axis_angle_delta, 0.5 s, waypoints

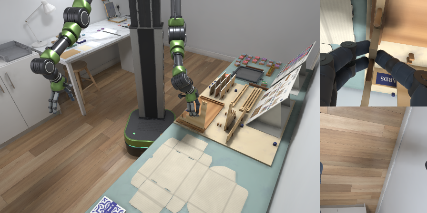R 691 -326 248, 19 -3 -98, 96 -22 19, 126, tips 0 -75 146, 12 74 147, -12 74 147. L 565 376 124, 26 28 -92, -86 49 -9, 2, tips 0 9 144, 12 -10 146, -12 -11 146. Base. Camera 1521 290 914, -78 -10 -61, -11 99 -3

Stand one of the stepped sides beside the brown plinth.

right position: -0.1 0.0 0.0
left position: 0.0 0.0 -0.1; rotation: -0.89 0.00 0.47 0.1; gripper: 0.7; thumb: 0.0 0.4 0.1; index: 0.0 -0.3 0.0; middle: 0.0 -0.3 0.0
base: 0.0 0.0 0.0
